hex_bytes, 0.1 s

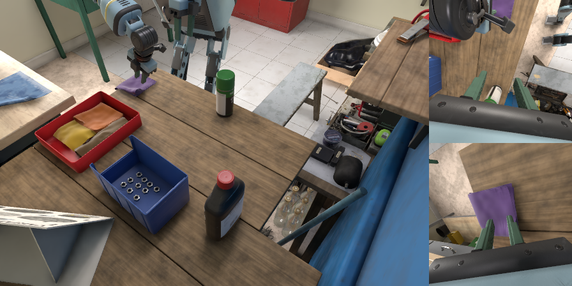R -307 698 966, -29 93 21, 75 36 -56, 26. L -112 507 952, -13 98 -16, 59 21 78, 54. Base. Camera 750, -1 75 66, 100 1 0

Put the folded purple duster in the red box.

8007D07B87817FA802C0780080080080080080081C800800800
